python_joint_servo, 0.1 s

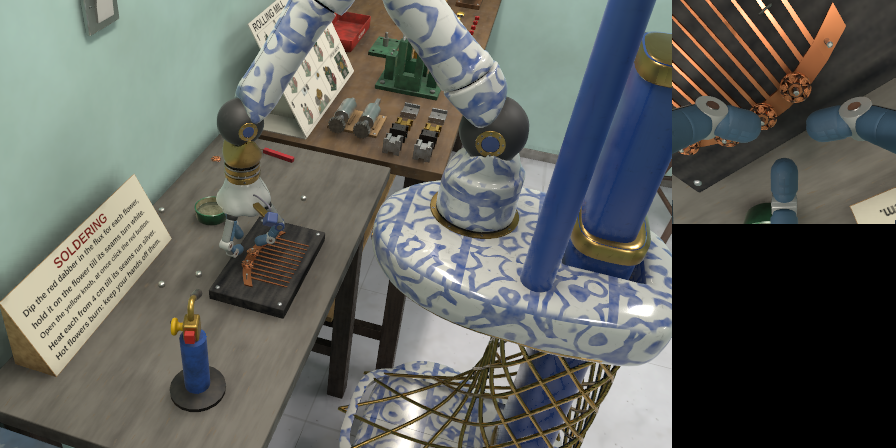R joints 0 36 26 115 -26 35 21, 441 155 56, -1 0 -100, 92 39 -1, 32, tips 0 -24 133, 21 12 133, -20 12 133. Torso joints 541. Base. Camera 59 994 821, 20 -77 -61, -95 -30 6
arm.servo_j([-0.008, 0.626, 0.456, 2.014, -0.457, 0.614, 0.370])
arm.gripper.move(0.032)
arm.move_thumb(0.000, -0.024, 0.133)
arm.move_index(0.021, 0.012, 0.133)
arm.move_middle(-0.020, 0.012, 0.133)
torso.move(0.541)
base.move(0.000, 0.000, 0.000)

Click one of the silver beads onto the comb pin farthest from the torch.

arm.servo_j([0.104, 0.633, 0.452, 1.980, -0.445, 0.639, 0.260])
arm.move_thumb(0.000, -0.024, 0.132)
arm.move_middle(-0.021, 0.012, 0.133)
